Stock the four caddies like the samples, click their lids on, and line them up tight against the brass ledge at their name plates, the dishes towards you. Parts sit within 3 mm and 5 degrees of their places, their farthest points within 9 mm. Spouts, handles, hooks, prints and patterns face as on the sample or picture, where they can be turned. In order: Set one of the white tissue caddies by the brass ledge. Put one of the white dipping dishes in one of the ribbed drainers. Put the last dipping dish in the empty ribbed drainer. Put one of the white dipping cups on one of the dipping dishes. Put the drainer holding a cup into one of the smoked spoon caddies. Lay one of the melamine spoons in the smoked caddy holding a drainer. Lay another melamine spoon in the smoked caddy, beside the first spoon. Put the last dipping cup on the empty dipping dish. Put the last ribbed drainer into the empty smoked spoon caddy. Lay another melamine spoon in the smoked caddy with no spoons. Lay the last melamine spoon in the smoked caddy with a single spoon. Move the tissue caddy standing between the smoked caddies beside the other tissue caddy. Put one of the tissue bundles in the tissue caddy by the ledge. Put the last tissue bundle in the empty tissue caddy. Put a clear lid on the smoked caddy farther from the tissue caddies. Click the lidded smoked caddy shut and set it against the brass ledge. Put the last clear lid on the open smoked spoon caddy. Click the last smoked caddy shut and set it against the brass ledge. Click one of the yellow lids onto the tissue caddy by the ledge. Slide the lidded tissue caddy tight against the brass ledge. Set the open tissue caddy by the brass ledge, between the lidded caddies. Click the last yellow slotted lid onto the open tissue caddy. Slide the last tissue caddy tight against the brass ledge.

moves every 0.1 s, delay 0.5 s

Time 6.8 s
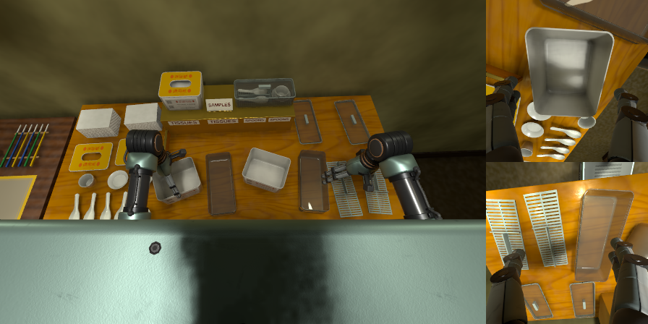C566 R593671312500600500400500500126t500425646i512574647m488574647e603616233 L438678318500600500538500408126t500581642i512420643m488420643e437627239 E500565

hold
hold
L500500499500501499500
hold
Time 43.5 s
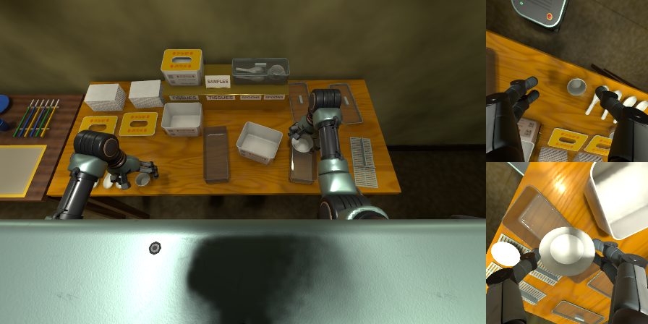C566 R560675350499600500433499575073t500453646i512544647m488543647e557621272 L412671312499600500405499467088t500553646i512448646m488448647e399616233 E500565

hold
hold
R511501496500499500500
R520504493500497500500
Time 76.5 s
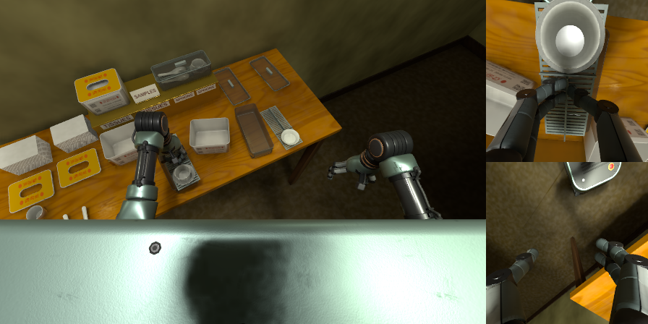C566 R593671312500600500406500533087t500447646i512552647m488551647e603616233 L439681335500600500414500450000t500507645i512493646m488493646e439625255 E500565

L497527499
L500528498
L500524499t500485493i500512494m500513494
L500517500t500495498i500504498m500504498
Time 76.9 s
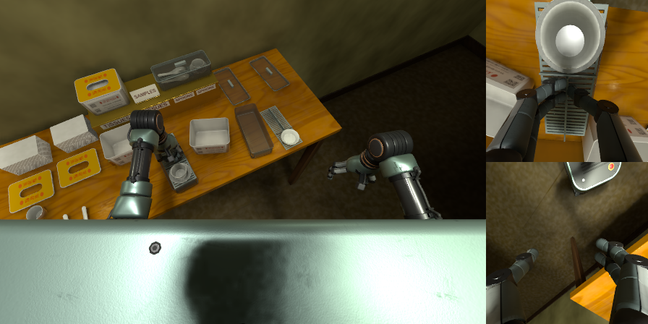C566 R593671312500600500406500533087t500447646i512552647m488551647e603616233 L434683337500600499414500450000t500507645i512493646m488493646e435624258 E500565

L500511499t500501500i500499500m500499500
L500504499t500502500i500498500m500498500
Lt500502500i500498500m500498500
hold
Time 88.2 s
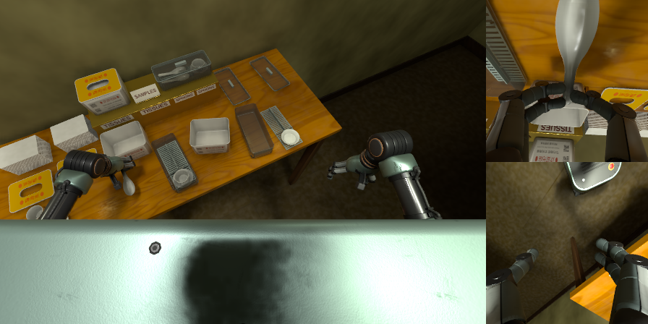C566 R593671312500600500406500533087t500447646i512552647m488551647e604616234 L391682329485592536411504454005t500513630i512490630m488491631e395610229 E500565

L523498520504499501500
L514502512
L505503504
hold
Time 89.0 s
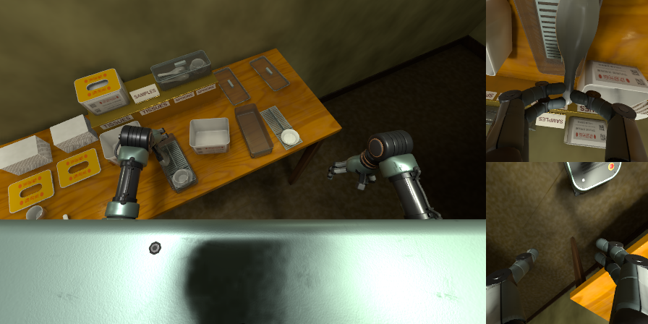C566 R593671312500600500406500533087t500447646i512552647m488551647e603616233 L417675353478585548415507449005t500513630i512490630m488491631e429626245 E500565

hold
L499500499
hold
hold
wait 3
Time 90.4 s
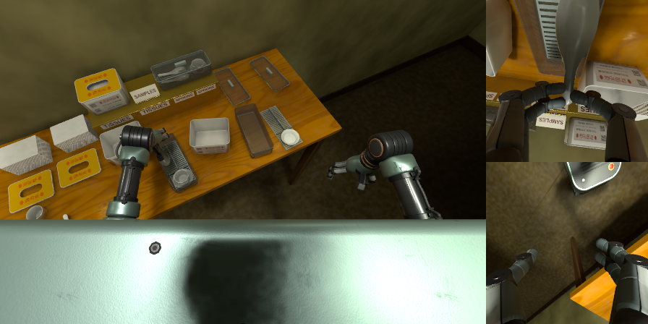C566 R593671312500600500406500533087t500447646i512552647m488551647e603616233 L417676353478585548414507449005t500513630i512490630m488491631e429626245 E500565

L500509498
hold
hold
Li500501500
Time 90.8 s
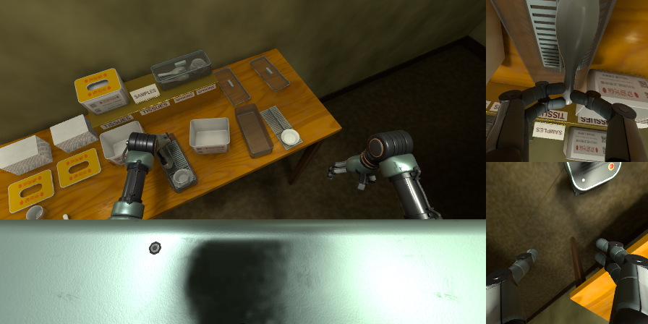C566 R593671312500600500406500533087t500447646i512552647m488551647e603616233 L417686354478584549414508449005t500513630i512490630m488491631e431626246 E500565

Lt500499500m500501500
Lt500501500i500499500m500499500
Lt500503500i500498500m500498500
Lt500504500i500496500m500496500
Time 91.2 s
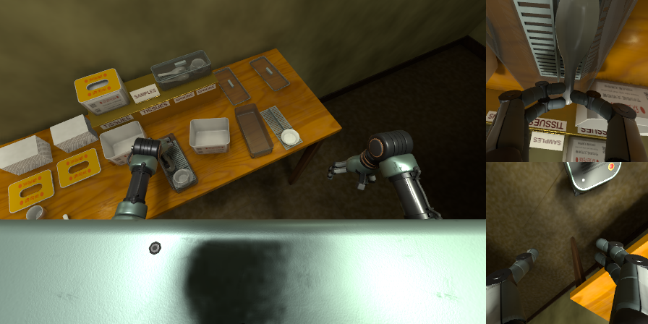C566 R593671312500600500406500533087t500447646i512552647m488551647e603616233 L417692354478584549414508449005t500513630i512490630m488491631e432626247 E500565

Lt500508500i500492500m500491500
Lt500505500m500491500
hold
Li500497500
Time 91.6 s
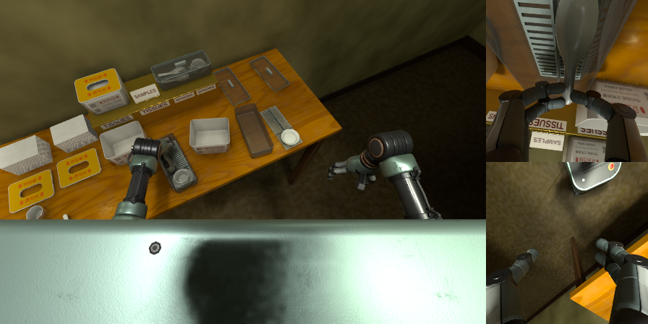C566 R593671312500600500406500533087t500447646i512552647m488551647e603616233 L417692354478584549414508449006t500513630i512490631m488491631e432626247 E500565

Lm500499500
hold
hold
hold
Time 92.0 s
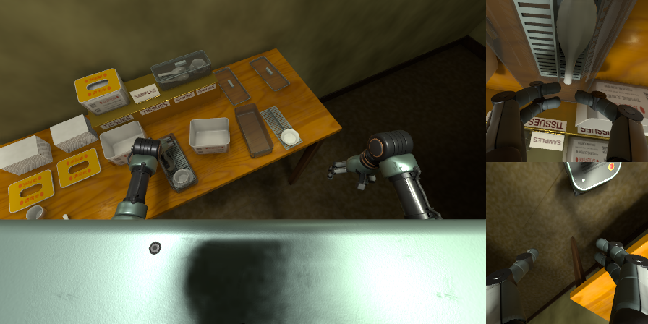C566 R593671312500600500406500533087t500447646i512552647m488551647e603616233 L417692354478584549414508449020t500520630i512483631m488483631e432626247 E500565

hold
L500495500
L500491499t500504500i500496500m500496500
L499486499t500512501i500488500m500488500
L499484497498500500500t500516505i500480510m500480510
L499484494496500499500t500520513i500476516m500475516
L498487489493501497500t500520514i500482513
L497493483488501495500i500490507
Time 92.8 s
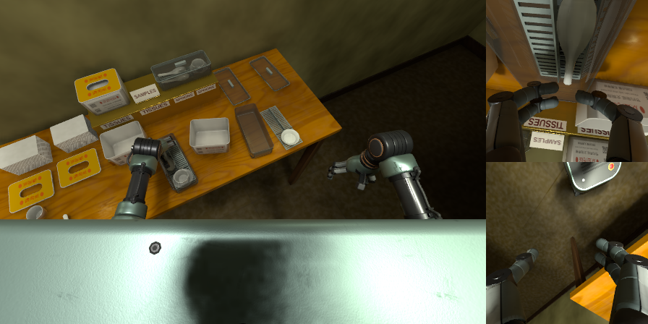C566 R593671312500600500406500533087t500447646i512552647m488551647e603616233 L417691354478584549414508449022t500520630i512481631m488481631e432626247 E500565

L496498479483502493500t500507504m500497502
L495500477480502492500
L495501476478502491500
L496501477480502492500
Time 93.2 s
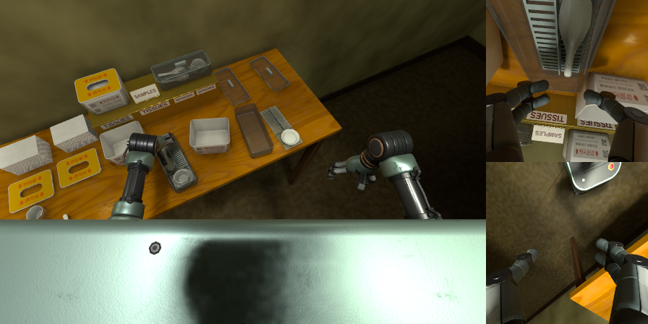C566 R593671312500600500406500533087t500447646i512552647m488551647e603616233 L417685353479586547414507449056t500535636i512462640m488462640e430626246 E500565

L496502480483502493500
L497504484489501495500
L498504489493500497500
L499503493
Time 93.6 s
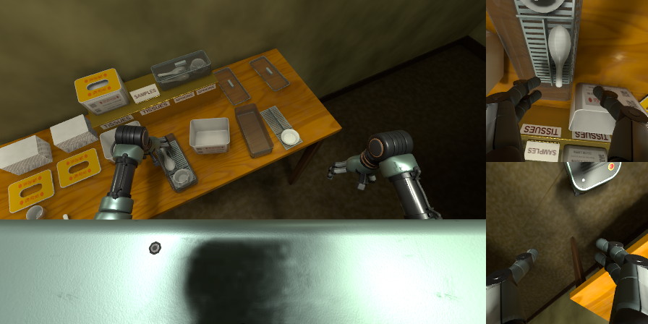C566 R593671312500600500406500533087t500447646i512552647m488551647e603616233 L416684344488596527414503450081t500550646i512452647m488452647e424624249 E500565

hold
hold
hold
hold
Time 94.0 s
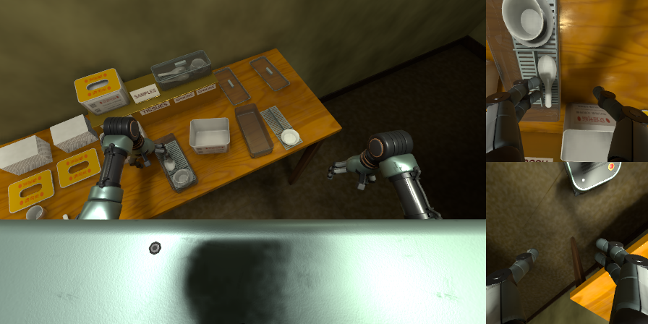C566 R593671312500600500406500533087t500447646i512552647m488551647e604616233 L415686335498600503413500451080t500549645i512452647m488452647e419622254 E500565

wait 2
L500509500
L501520500500501499500
L501527500
L500529500
L500523499501500500500
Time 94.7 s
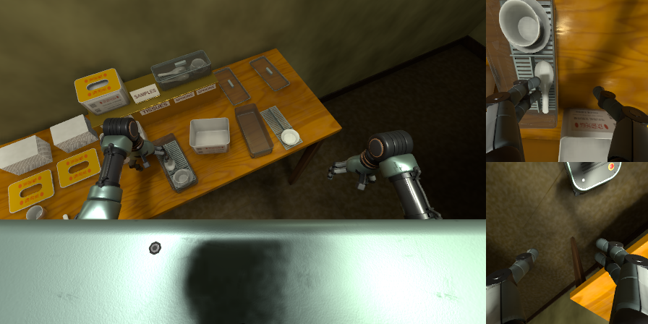C566 R593671312500600500406500533087t500447646i512552647m488551647e603616233 L414687334499600500413499451080t500549645i512452647m488452647e419622255 E500565

L500514499
L499506498
L500501498500499500500
L500500497500494500500
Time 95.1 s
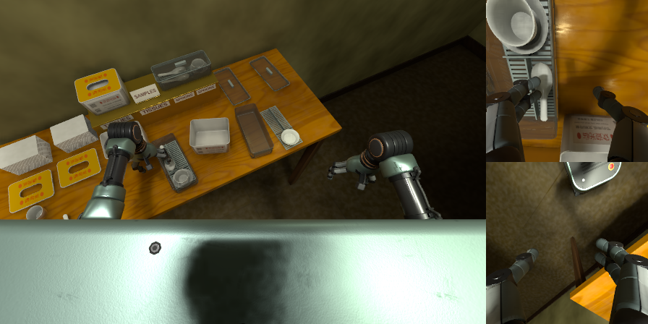C566 R593671312500600500406500533087t500447646i512552647m488551647e603616233 L414694334500600499412500452080t500549645i512452647m488452647e421622256 E500565

L502499495500489500500
L502499494500487501500
L503500494500487501500
L503500495500486500500
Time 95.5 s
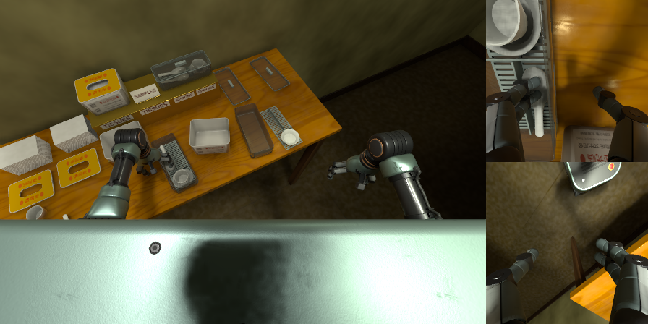C566 R593671312500600500406500533087t500447646i512552647m488551647e603616233 L415701334500600500412500452080t500549645i512452647m488452647e422622257 E500565

L503500495500486500500i500499500
L504500495500486500500
L504500495500487500500
L502500497500492500500
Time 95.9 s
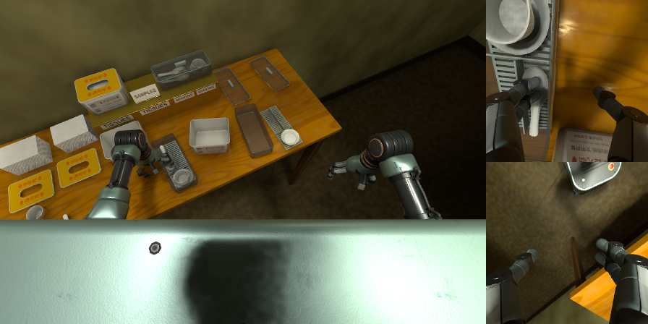C566 R593671312500600500406500533087t500447646i512552647m488551647e603616233 L415701333500600500419500441080t500549645i512452647m488452647e423623256 E500565

L500499498
L500494499
L500490499
L500492499
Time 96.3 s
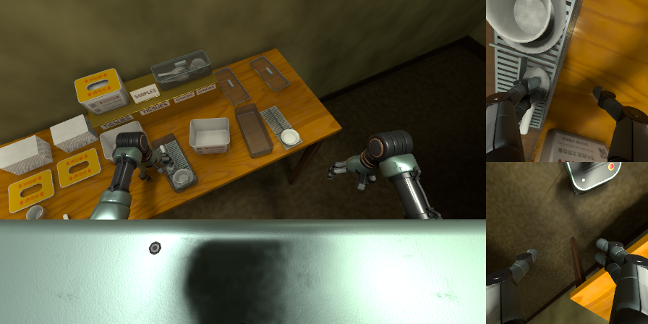C566 R593671312500600500406500533087t500447646i512552647m488551647e603616233 L417701331500600500433500426080t500549645i512452647m488452647e423623254 E500565

hold
hold
hold
L499492500
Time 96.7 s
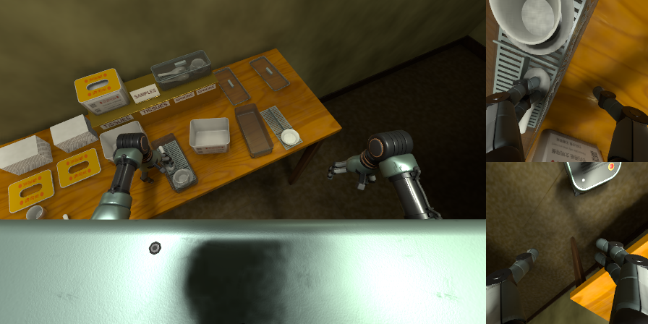C566 R593671312500600500406500533087t500447646i512552647m488551647e603616233 L417700330500600500438500421080t500549645i512452647m488452647e423623253 E500565

L499483500
L500473499
L499467498t500496500i500504500m500504500
L494468495t500490493i500512490m500511490
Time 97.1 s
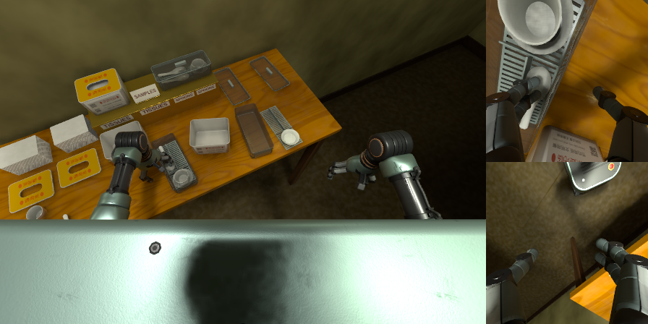C566 R593671312500600500406500533087t500447646i512552647m488551647e603616233 L417699330500600500438500421080t500549645i512452647m488452647e423623252 E500565

L486475491500501500500t500489490m500511490
L472486483501503500500t500490488i500513485m500513485
L458494475501505500500t500489489i500511490m500511490
L450501470502506501500i500510494m500511494
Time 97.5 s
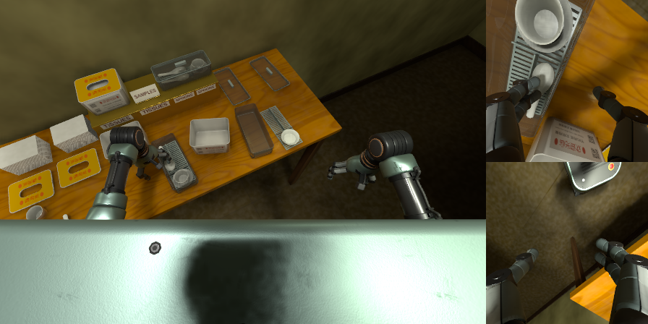C566 R593671312500600500406500533087t500447646i512552647m488551647e603616233 L417690330500600500438500421080t500549645i512452647m488452647e422623251 E500565

L447506469502507501500i500510498m500510498
L446509468502508501500t500497499i500505500m500505500
L448509469502508501500t500497500i500505500m500505500
L450509469502509501500t500494500i500504500m500504500
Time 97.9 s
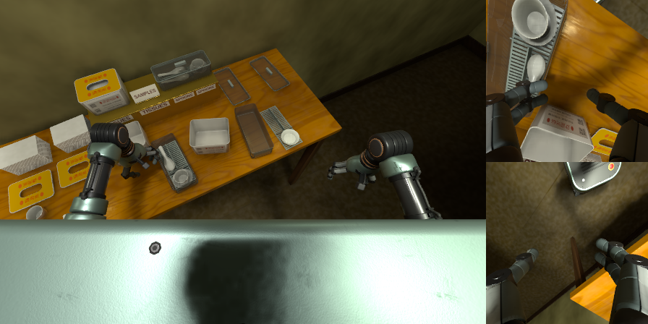C566 R593671312500600500406500533087t500447646i512552647m488551647e603616233 L409682325499600501436501423052t500536635i512467634m488467634e412621246 E500565

L449509469502509501500t500496500i500501500m500501500
L448509469503508502500t500493498i500503498m500503498
L448509469503508502500t500496500i500501500m500501500
L449509469502508502500t500499499i500503499m500503499
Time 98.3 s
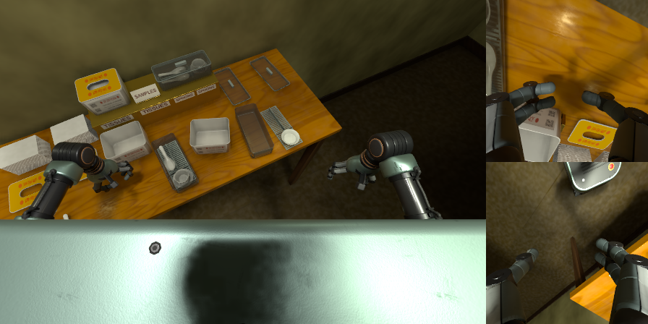C566 R593671312500600500406500533087t500447646i512552647m488551647e604616234 L387685313498600504428502430035t500529629i512477631m488477631e392608235 E500565

L448509468502508502500t500496498i500506498m500506498
L452511470502506502500t500500501i500501500m500501500
L457512474501505502500t500496499i500502499m500502499
L469512480501504501500t500501502i500497502m500497502
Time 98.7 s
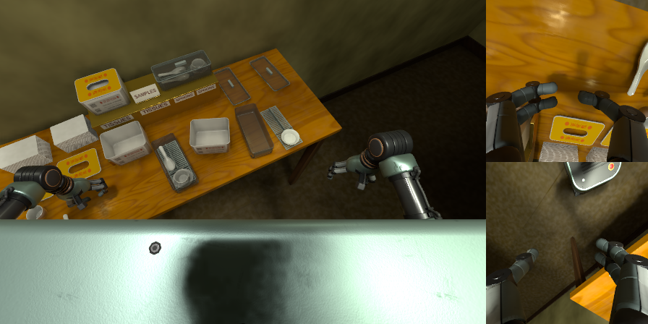C566 R593671312500600500406500533087t500447646i512552647m488551647e604616234 L364689300497600508420502440025t500522629i512480630m488480630e379593227 E500565

L481511487
L492507494500501501500
L499502498
hold
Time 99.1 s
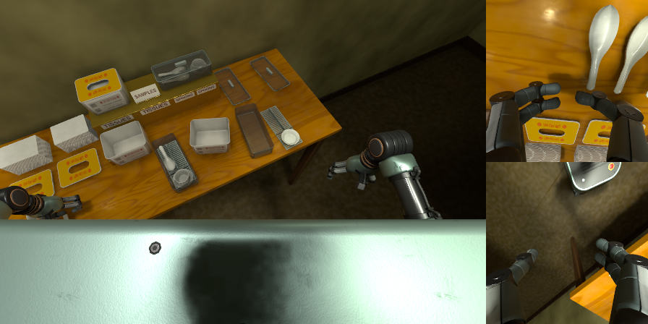C566 R593671312500600500406500533087t500447646i512552647m488551647e604616234 L343694287496599511414502449020t500520628i512483629m488483629e374586226 E500565

hold
hold
hold
hold
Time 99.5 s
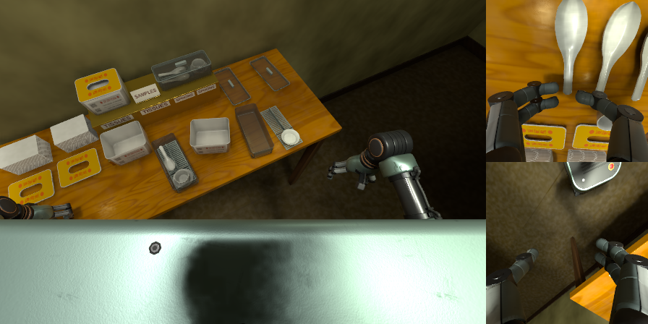C566 R593671312500600500406500533087t500447646i512552647m488551647e604616234 L335698283496599512413502451022t500520630i512481631m488481631e377590228 E500565

hold
L502498499
hold
L501499499
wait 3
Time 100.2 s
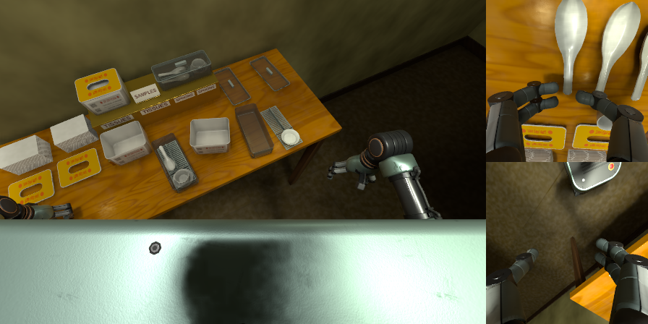C566 R593671312500600500406500533087t500447646i512552647m488551647e604616234 L335698283495599511413501451022t500520630i512481631m488481631e377590228 E500565

L500506499
L499513499
L500515499
L500513499
L501508499
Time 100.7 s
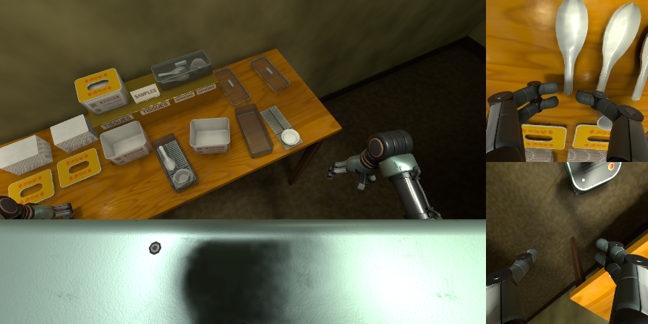C566 R593671312500600500406500533087t500447646i512552647m488551647e604616234 L336698283495599511413501451022t500520630i512481631m488481631e377590227 E500565

hold
hold
Lt500495500i500504500m500504500
Lt500494500i500505500m500505500
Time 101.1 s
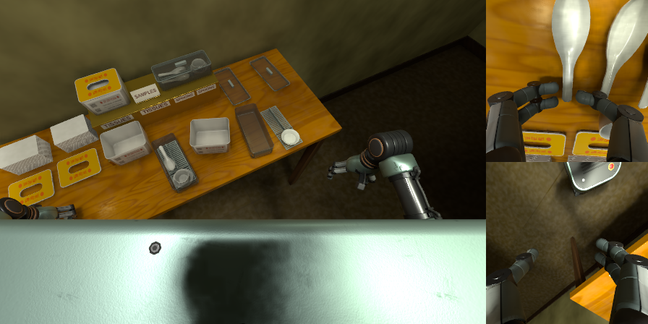C566 R593671312500600500406500533087t500447646i512552647m488551647e604616234 L335703283496599511413502451022t500520630i512481631m488481631e380595230 E500565

Li500505500m500505500
Lt500496500i500505500m500505500
Li500505500m500505500
Lt500497500i500505500m500505500
Lt500497500i500505500m500505500
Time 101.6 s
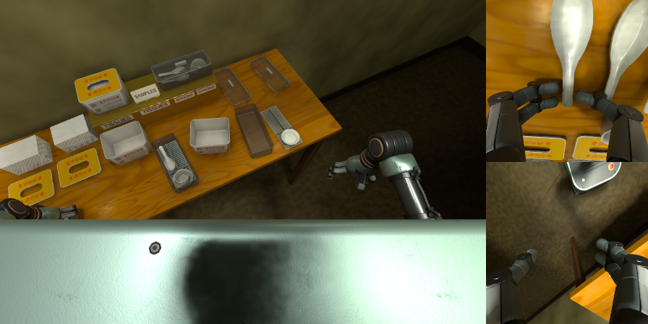C566 R593671312500600500406500533087t500447646i512552647m488551647e604616234 L335705283495599511413502451021t500520630i512481631m488481631e381597231 E500565

Lt500496500i500505500m500505500
Lt500501500i500500499m500503500
Lt500498498i500502498m500502498
hold
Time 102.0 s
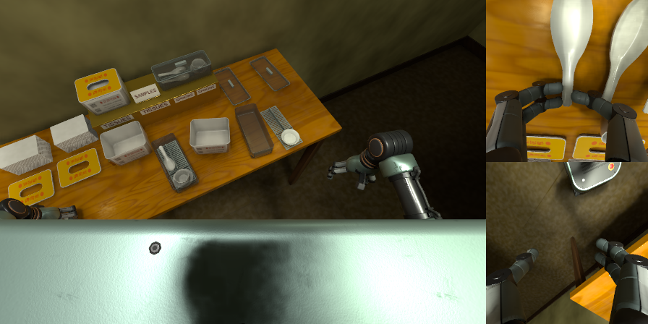C566 R593671312500600500406500533087t500447646i512552647m488551647e604616234 L335705283495599511413501451009t500514630i512487631m488487631e381597231 E500565

Lt500496497i500503499
Lt500497498m500502499
hold
hold
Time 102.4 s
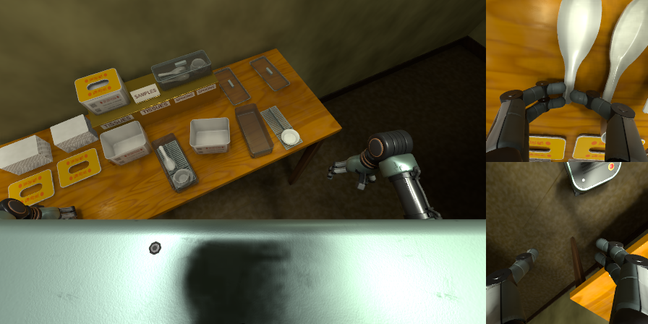C566 R593671312500600500406500533087t500447646i512552647m488551647e604616234 L335705283495599511413501451005t500513631i512491632m488491632e381597231 E500565

L501492500
L504485503
L513479510502499501500
L524477517503499501500
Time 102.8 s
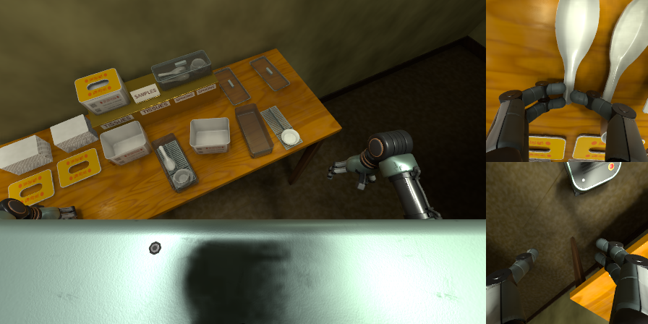C566 R593671312500600500406500533087t500447646i512552647m488551647e604616234 L335705283495599511413501451005t500513630i512490631m488491631e381597231 E500565

L535477525504500502500
L542480531505499503500
L546482535506499503500
L546484535506499503500
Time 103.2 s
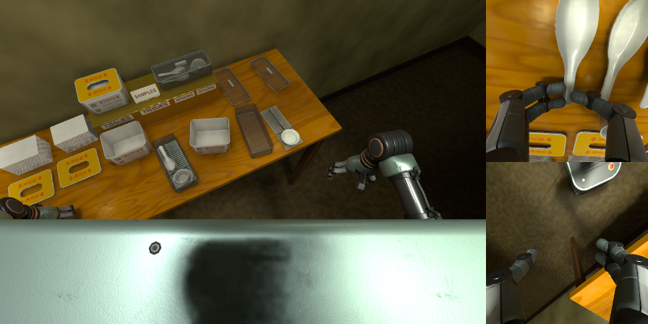C566 R593671312500600500406500533087t500447646i512552647m488551647e604616234 L336702284495599511413501451005t500513630i512491631m488491631e379594229 E500565

L545485535507499504500
L547485536508498504500
L546486535508498504500
L545486534508499505500
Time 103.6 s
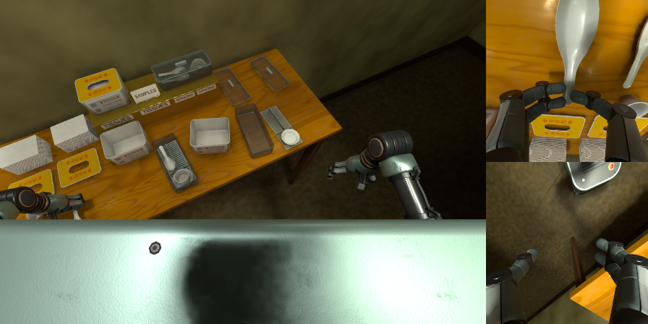C566 R593671312500600500406500533087t500447646i512552647m488551647e604616234 L349693294491598517413501450005t500513630i512491631m488492631e375587225 E500565

L544486534508499505500
L545486535508499505500
L545486535508499504500
L545486534508499504500
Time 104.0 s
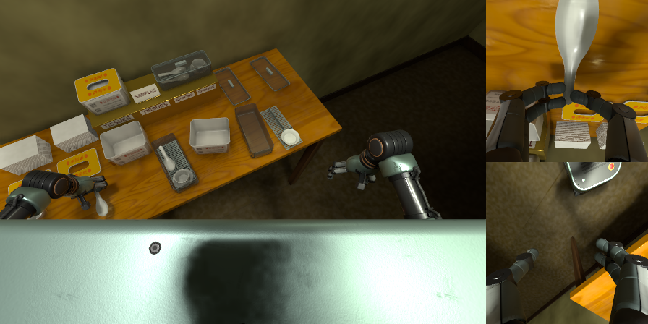C566 R593671312500600500406500533087t500447646i512552647m488551647e604616234 L368687310485595526414501449005t500513630i512491631m488492631e380593224 E500565

L544487534507499505500
L545487535507499505500
L546487536507499504500
L544489534507499503500
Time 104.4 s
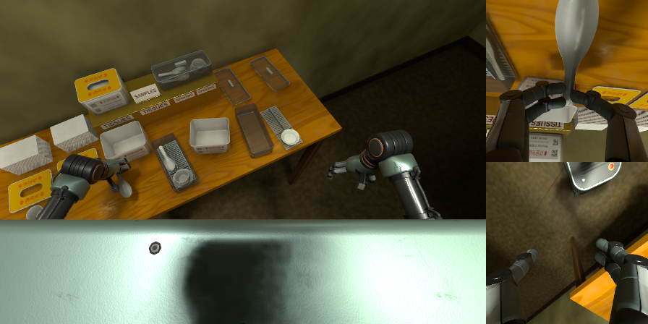C566 R593671312500600500406500533087t500447646i512552647m488551647e604616234 L387681326478590537415501447005t500513630i512491631m488492631e395610227 E500565

L540493531506499503500
L535496527504500503500
L525501520503500502500
L515506511
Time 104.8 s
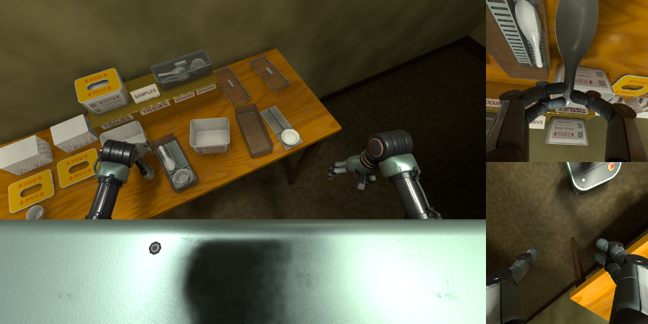C566 R593671312500600500406500533087t500447646i512552647m488551647e603616234 L406675341472584546416501446005t500513630i512491631m488492631e420624235 E500565

L506505504
L501501500
hold
hold
